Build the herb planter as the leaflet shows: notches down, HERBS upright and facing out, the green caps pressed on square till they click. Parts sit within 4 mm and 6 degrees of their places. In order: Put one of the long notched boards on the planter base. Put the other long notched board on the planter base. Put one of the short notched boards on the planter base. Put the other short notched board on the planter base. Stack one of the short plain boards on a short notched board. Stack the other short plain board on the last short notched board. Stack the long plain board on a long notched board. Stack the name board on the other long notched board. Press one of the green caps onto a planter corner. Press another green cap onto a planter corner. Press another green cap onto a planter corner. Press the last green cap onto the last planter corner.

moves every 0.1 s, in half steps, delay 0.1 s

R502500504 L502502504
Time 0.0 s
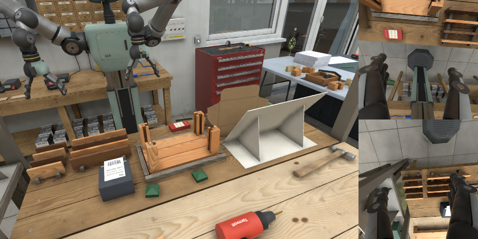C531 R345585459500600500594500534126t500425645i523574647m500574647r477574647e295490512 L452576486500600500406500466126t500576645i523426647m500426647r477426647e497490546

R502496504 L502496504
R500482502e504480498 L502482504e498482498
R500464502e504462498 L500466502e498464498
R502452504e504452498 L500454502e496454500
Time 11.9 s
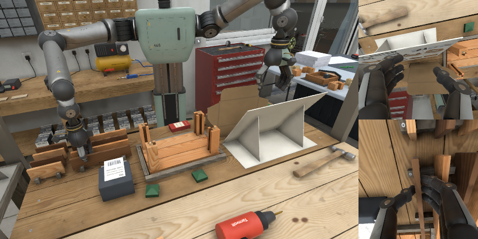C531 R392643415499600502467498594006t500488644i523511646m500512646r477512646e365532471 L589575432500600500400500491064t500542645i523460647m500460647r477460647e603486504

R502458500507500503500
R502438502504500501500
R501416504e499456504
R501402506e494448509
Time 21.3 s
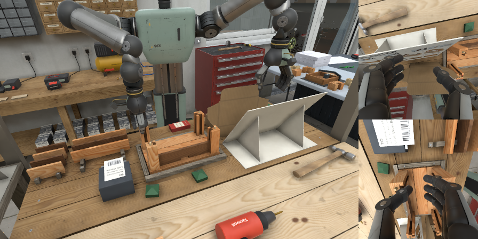C531 R450609418499600504467496594022t500479645i523520647m500519647r477520647e392507457 L589575432500600500400500491064t500542645i523460647m500460647r477460647e603487504

R374524534498500500500
R374530534498500500500
R378536533
R378538531498500500500e416538558
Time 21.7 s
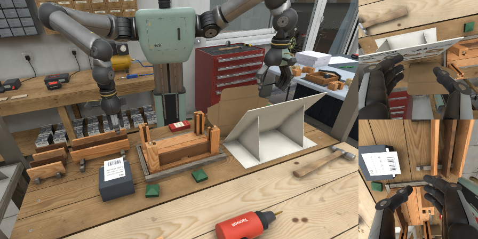C531 R423614425500600502467498594022t500479645i523520647m500519647r477520647e371510469 L589575432500600500400500491064t500542645i523460647m500460647r477460647e603487504

R378540533
R379540535498500500500
R382538533e433544571
R397532527498500500500
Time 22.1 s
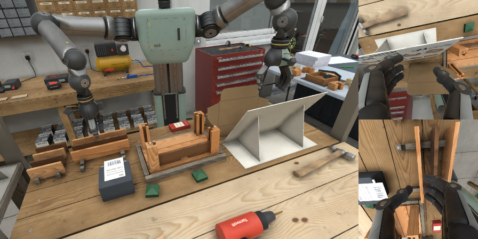C531 R397622431500600501466499594022t500479645i523520647m500519647r477520647e353519485 L589575432500600500400500491064t500542645i523460647m500460647r477460647e603486504

R411530525
R438520517
R460514512e484520524
R479508508498500500500
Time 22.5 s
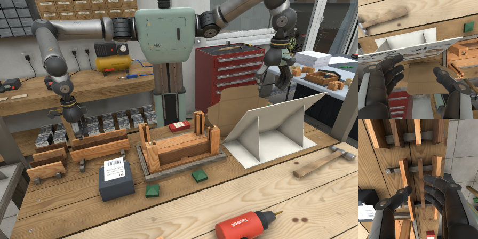C531 R380627436501600500466500594022t500479645i523520647m500519647r477520647e347525494 L589575432500600500400500491064t500542645i523460647m500460647r477460647e603486504

R489504506
hold
R498502502
R500502502
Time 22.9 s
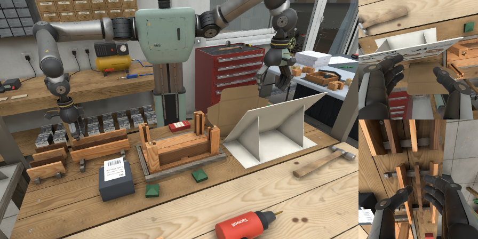C531 R378628436501600500466500594022t500479645i523520647m500519647r477520647e346526496 L589575432500600500400500491064t500542645i523460647m500460647r477460647e603486504

hold
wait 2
R502500502
R505500503
R505500503
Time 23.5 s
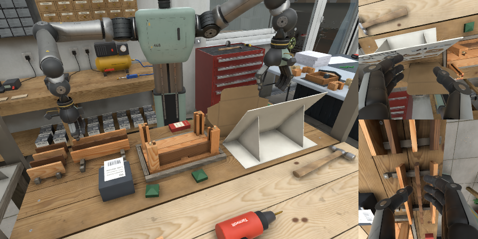C531 R378628436500600500466500594022t500479645i523520647m500519647r477520647e346526496 L589575432500600500400500491064t500542645i523460647m500460647r477460647e603486504

hold
hold
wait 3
R505508503
R511516506
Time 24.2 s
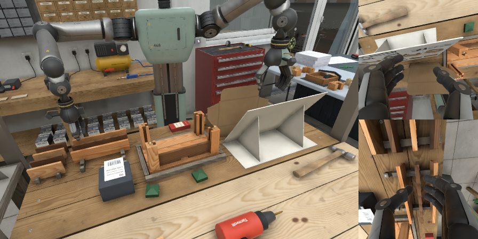C531 R378628436500600500466500594022t500479645i523520647m500519647r477520647e346526495 L589575432500600500400500491064t500542645i523460647m500460647r477460647e603486504

R520530508
R524542509500500502500
R518546507e512520477
R511544504e509524484
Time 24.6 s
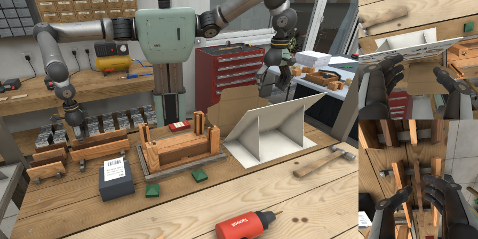C531 R382635438500600500466500594022t500479645i523520647m500519647r477520647e348529492 L589575432500600500400500491064t500542645i523460647m500460647r477460647e603486504

R505536503e505516487
R501526504t500502500i500498500m500498500r500498500
R501516504m500499500
R500510502t500506498i500496499m500497499r500497499
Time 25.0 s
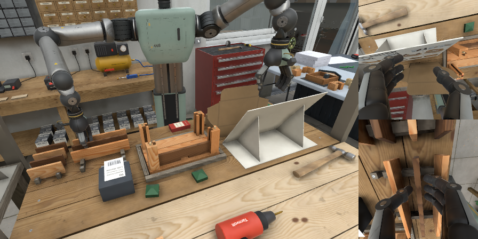C531 R383642438500600500467500594021t500480645i523519647m500519647r477519647e349531490 L589575432500600500400500491064t500542645i523460647m500460647r477460647e603487504

Rt500501500i500499500m500499500r500499500
Rt500504499i500497499m500497499r500497499
Rt500500501i500499500m500499500r500499500
Rt500503501i500495500m500496500r500496500
Rt500503501
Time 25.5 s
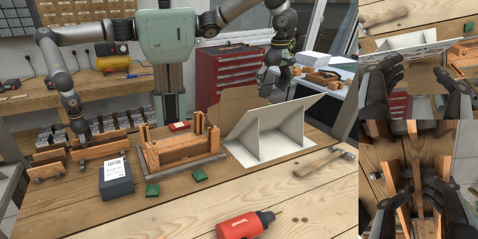C531 R383643438500600500467500594015t500483644i523516646m500516646r477516646e349531490 L589575432500600500400500491064t500542645i523460647m500460647r477460647e603487504

Rt500504500i500496500m500496500r500496500
Rt500505500i500495500m500496500r500496500
Rt500501500i500499500m500496500r500496500
Rt500501499m500501500r500500499
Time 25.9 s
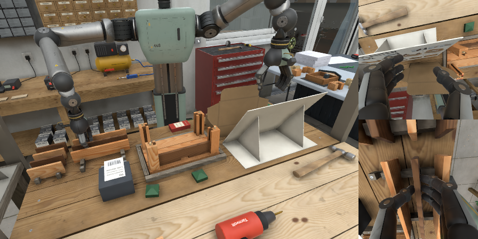C531 R383643438500600500467500594009t500485645i523512647m500513647r477513647e349531490 L589575432500600500400500491064t500542645i523460647m500460647r477460647e603487504

Rt500511495i500495498m500496498r500496498
Rt500521490i500490496m500492496r500491496
Rt500526486i500486494m500487495r500487495
Rt500524487m500487495
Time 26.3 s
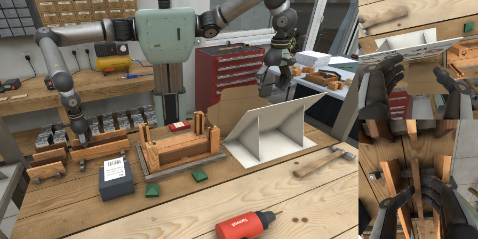C531 R383643438500600500467500594007t500488644i523512647m500512646r477513646e349531490 L589575432500600500400500491064t500542645i523460647m500460647r477460647e603487504

Rr500486494
Ri500486494
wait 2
R500490502504500501500
R502476502509500502500
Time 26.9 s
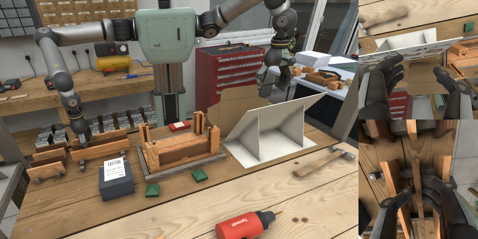C531 R383643438500600501467499594006t500488644i523512646m500512646r477512646e349531489 L589575432500600500400500491064t500542645i523460647m500460647r477460647e603487504

R502452502507500503500
R502432502504500501500
R502410500
R505396497
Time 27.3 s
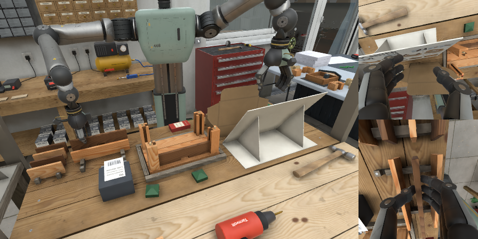C531 R383631438498600505467495594006t500488644i523512646m500512646r477512646e349527491 L589575432500600500400500491064t500542645i523460647m500460647r477460647e603487504

R521394481e512450487
R536404468e533430462
R552410463e544426454
R567420468e548432455
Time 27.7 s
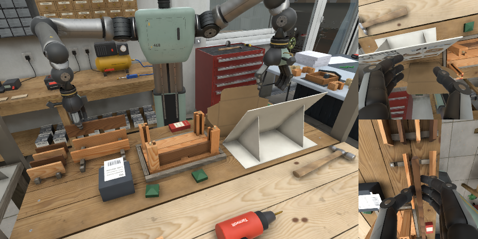C531 R389609432498600505467495594006t500488644i523512646m500512646r477512646e353514486 L589575432500600500400500491064t500542645i523460647m500460647r477460647e603487504

R589446488e550446455
R608472510e553462452
R619490522e561462451
R622498528e565468450
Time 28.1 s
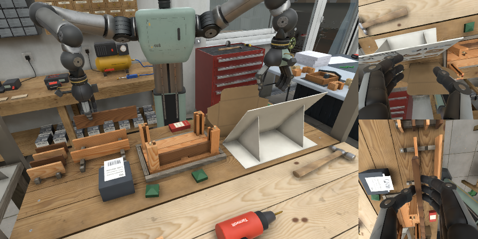C531 R409599431498600505467495594006t500488644i523512646m500512646r477512646e364504477 L589575432500600500400500491064t500542645i523460647m500460647r477460647e603487504

R618500529502500498500e566478452
R621502530
R622502528
R620502528t500522488m500486494
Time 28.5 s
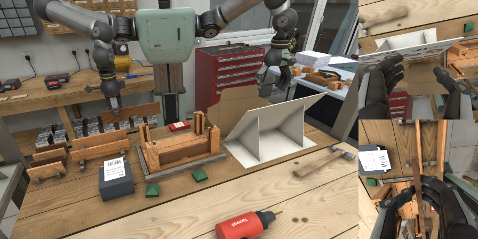C531 R435599437498600506467494594006t500488644i523512646m500512646r477512646e379501466 L589575432500600500400500491064t500542645i523460647m500460647r477460647e603487504

R620502528
R616502529e592494461
R608502527e589494467
R590506522e574502474
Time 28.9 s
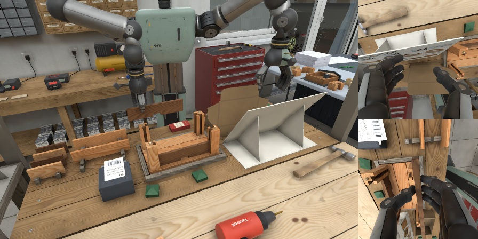C531 R461599442498600506466494594006t500488644i523511646m500512646r477512646e399500457 L589575432500600500400500491064t500542645i523460647m500460647r477460647e603486504

R556516515502500498500e550510484
R526526509
R507522503
R498514502
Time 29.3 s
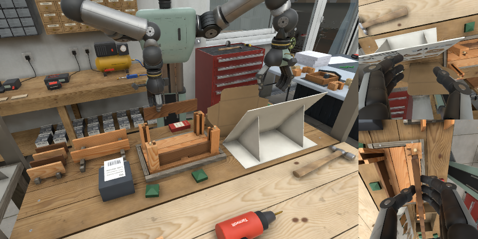C531 R473603445498600506466493594006t500488644i523511646m500512646r477512646e407502455 L589575432500600500400500491064t500542645i523460647m500460647r477460647e603487504

hold
hold
hold
hold
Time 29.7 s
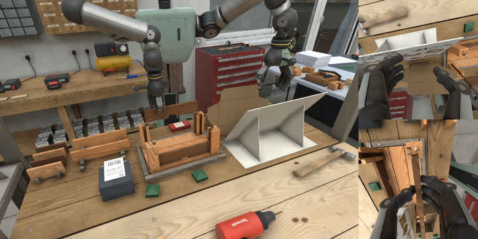C531 R472604445499600506467494594006t500488644i523511646m500512646r477512646e407503454 L589575432500600500400500491064t500542645i523460647m500460647r477460647e603487504

hold
R494502501
hold
hold
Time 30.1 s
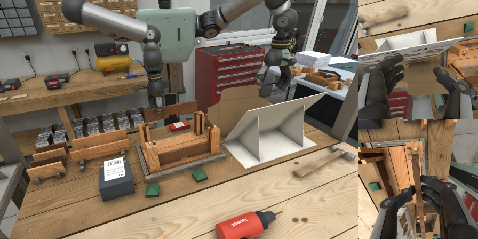C531 R472604445499600506467494594006t500488644i523511646m500512646r477512646e406503454 L589575432500600500400500491064t500542645i523460647m500460647r477460647e603487504

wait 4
R498502502500500498500
R497508505497500496500
R497512505
R497512505500502498500
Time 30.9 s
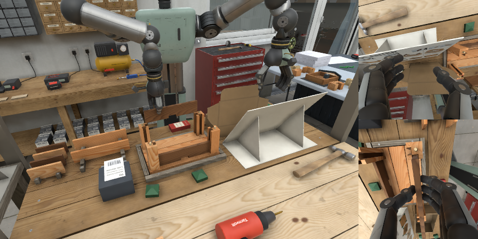C531 R472605445500600505466495594006t500488644i523511646m500512646r477512646e405504454 L589575432500600500400500491064t500542645i523460647m500460647r477460647e603487504

R498512502
R498512502
R498512502
R498512502
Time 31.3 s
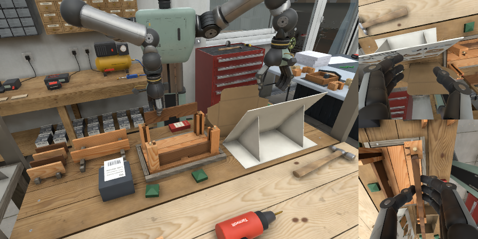C531 R472607445500600505467495594006t500488644i523511646m500512646r477512646e405505454 L589575432500600500400500491064t500542645i523460647m500460647r477460647e603487504

R498512500
R498512500
R498512502
R498512502t500521489i500485493
